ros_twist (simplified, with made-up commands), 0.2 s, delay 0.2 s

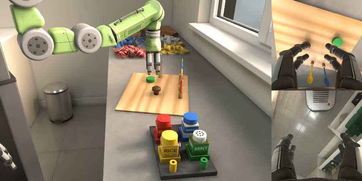R 383 -68 137, 0 0 -100, 0 100 0, 126, tips 18 -74 147, 18 74 147, -18 74 147, -18 -74 147. L 156 666 113, 0 -1 -100, -79 62 -1, 46, tips 19 31 146, 18 -31 147, -18 -31 147, -18 31 147. Base. Camera 869 -15 508, -69 56 -46, 64 77 -2

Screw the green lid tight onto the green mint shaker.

right_twist: {linear: {x: -0.002, y: 0.001, z: 0.001}, angular: {x: 0.00, y: 0.00, z: 0.00}}
right_gripper: {position: 0.126}
right_thumb: {thumb_x: 0.000, thumb_y: 0.000, thumb_z: 0.000}
right_index: {index_x: 0.000, index_y: 0.000, index_z: 0.000}
right_middle: {middle_x: 0.000, middle_y: 0.000, middle_z: 0.000}
right_ring: {ring_x: 0.000, ring_y: 0.000, ring_z: 0.000}
left_twist: {linear: {x: -0.127, y: 0.092, z: -0.067}, angular: {x: 0.01, y: 0.02, z: 0.22}}
left_gripper: {position: 0.047}
left_thumb: {thumb_x: 0.000, thumb_y: 0.000, thumb_z: 0.000}
left_index: {index_x: 0.000, index_y: 0.000, index_z: 0.000}
left_middle: {middle_x: 0.000, middle_y: 0.000, middle_z: 0.000}
left_ring: {ring_x: 0.000, ring_y: 0.000, ring_z: 0.000}
cmd_vel: {linear: {x: 0.000, y: 0.000}, angular: {z: 0.00}}
